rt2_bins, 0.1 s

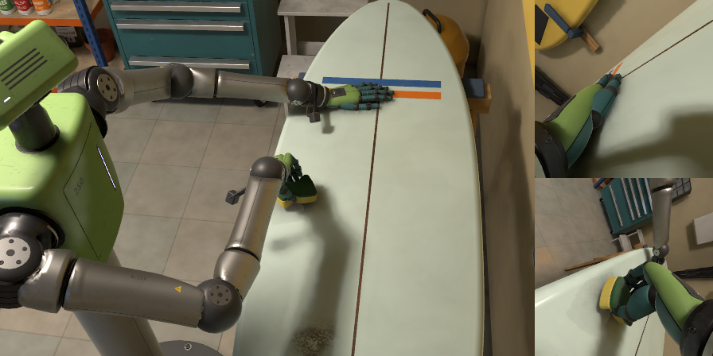R 457 238 923, 37 15 -92, -37 93 0, 34, tips 16 16 126, 21 66 126, 4 65 126, -13 64 122, -28 58 109. L 637 592 831, 44 11 -89, -87 -22 -45, 29, tips 49 -106 74, 27 -145 95, 4 -154 101, -18 -146 97, -39 -123 85. Camera 625 -768 2075, -14 66 -73, 99 10 -10

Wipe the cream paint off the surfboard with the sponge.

0 138 118 137 128 128 124 205 128 128 128 128 128 128 128 128 128 128 128 128 128 128 128 128 128 128 128 128 128 186 128 128 128 128 129 129 128 128 128 128 128 128 128 128 128
